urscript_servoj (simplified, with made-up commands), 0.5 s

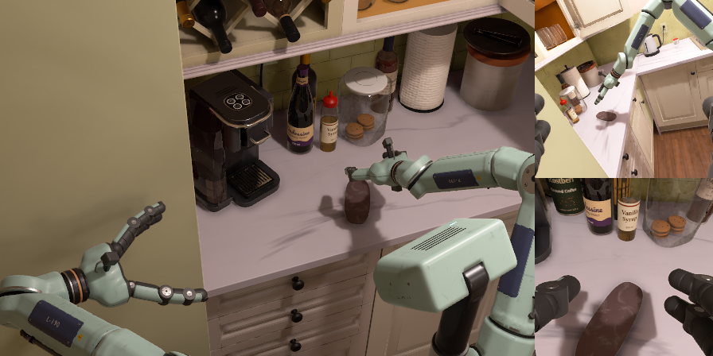R joints 22 20 19 115 52 -21 27, 732 -334 156, 81 -3 -58, -5 -100 -1, 88, tips 0 -56 177, 15 54 178, -15 54 178. L joints 3 -7 -29 102 6 130 -85, 398 287 450, 17 -97 -19, -95 -11 -30, 152, tips 0 92 177, 15 -91 178, -15 -91 178. Torso joints 505. Camera -493 481 1493, 67 -28 -69, -39 -92 0
right: servoj([0.3917, 0.3523, 0.3308, 2.0100, 0.9058, -0.3632, 0.4751])
right: rq_move(108)
right: set_thumb([0.000, -0.056, 0.177])
right: set_index([0.015, 0.054, 0.178])
right: set_middle([-0.015, 0.054, 0.178])
left: servoj([0.0440, -0.1134, -0.5145, 1.7881, 0.1077, 2.2652, -1.4825])
left: rq_move(0)
left: set_thumb([0.000, 0.092, 0.177])
left: set_index([0.015, -0.091, 0.178])
left: set_middle([-0.015, -0.091, 0.178])
set_torso([0.505])

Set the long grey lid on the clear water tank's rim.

right: servoj([0.1445, 0.5911, 0.2439, 2.0129, 1.2098, -1.0044, 0.7538])
right: rq_move(107)
right: set_thumb([0.000, -0.056, 0.176])
